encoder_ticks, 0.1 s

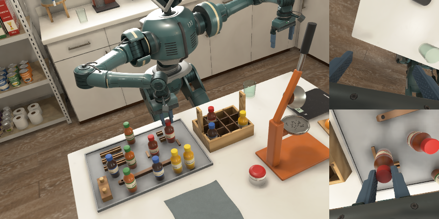R joints 106 64 -109 120 -86 83 63, 387 -270 900, 0 0 -100, -16 -99 0, 26. L joints 5 96 10 111 101 -101 23, 345 443 999, 0 0 -100, 0 -100 0, 110. Torso joints 334. Base. Camera 1293 -668 1720, -73 32 -61, 50 85 -15
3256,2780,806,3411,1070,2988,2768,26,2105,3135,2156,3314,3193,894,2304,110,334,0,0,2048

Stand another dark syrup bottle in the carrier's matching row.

3293,2737,849,3450,1127,3029,2847,0,2105,3134,2156,3313,3192,894,2304,110,334,0,0,2048
